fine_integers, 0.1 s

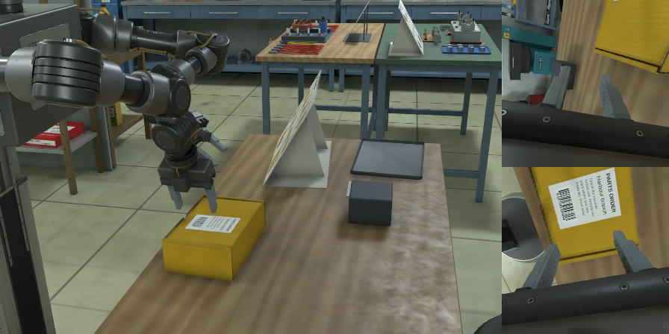R 514 -130 161, 6 31 -95, 99 -10 3, 73. L 499 112 187, 82 -30 -49, -50 5 -87, 40. Base. Camera 896 -1258 726, -20 90 -37, 98 21 -3
51393,-12982,16126,-21658,-19628,-3749,7252,49925,11223,18704,-14536,18235,-11644,4001,0,0,0

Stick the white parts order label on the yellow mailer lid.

49863,-18402,17284,-21364,-19381,-4443,7252,49942,11277,18688,-14552,18228,-11654,4001,2,1,-1
